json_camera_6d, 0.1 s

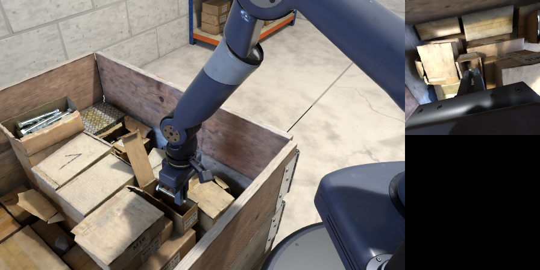R -54 157 804, -4 80 60, -52 49 -69, 9. Camera 884, 1 -77 -63
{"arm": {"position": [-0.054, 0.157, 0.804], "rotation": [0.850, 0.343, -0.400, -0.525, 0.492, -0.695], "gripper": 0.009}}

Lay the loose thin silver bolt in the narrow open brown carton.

{"arm": {"position": [-0.054, 0.161, 0.807], "rotation": [0.848, 0.348, -0.400, -0.528, 0.489, -0.694], "gripper": 0.000}}
